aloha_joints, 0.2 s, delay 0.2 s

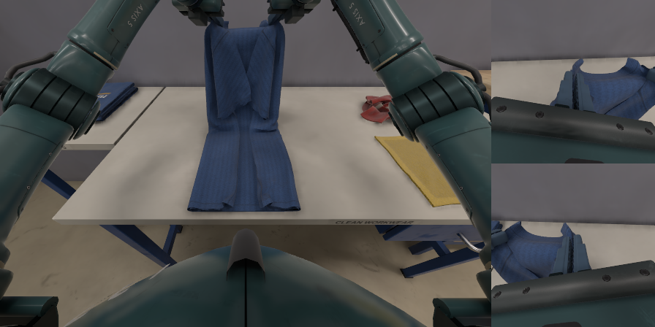R joints 93 14 -49 63 -131 70 20, 714 -78 1113, 83 30 -47, 33 -94 -1, 5. L joints 94 15 -52 62 -129 68 21, 719 79 1108, 83 -29 -48, -33 -95 0, 5. Torso joints 229. Base. Head 0 46. Camera 110 0 1158, 70 0 -72, 0 -100 0
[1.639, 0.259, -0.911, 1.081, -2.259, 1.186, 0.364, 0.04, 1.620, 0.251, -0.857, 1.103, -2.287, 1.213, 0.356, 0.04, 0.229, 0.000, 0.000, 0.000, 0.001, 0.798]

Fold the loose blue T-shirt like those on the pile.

[1.588, 0.226, -0.945, 0.987, -2.266, 1.125, 0.331, 0.00, 1.567, 0.221, -0.890, 1.008, -2.294, 1.145, 0.325, 0.00, 0.229, 0.000, 0.000, 0.000, -0.001, 0.798]
